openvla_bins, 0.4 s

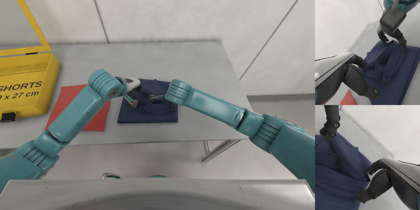R 68 -23 657, 0 53 84, 19 -83 53, 75, tips 15 3 125, 21 92 126, 4 93 125. L -96 -30 611, 0 53 85, -36 79 -50, 76, tips 15 -2 125, 21 -93 126, 4 -93 125. Base. Head 0 58. Camera 603, 0 -53 -85

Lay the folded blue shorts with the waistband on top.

127 131 133 129 131 134 215 128 128 128 128 128 128 128 128 128 126 129 127 128 128 128 206 128 128 128 128 128 128 128 128 128 128 128 128 128 128
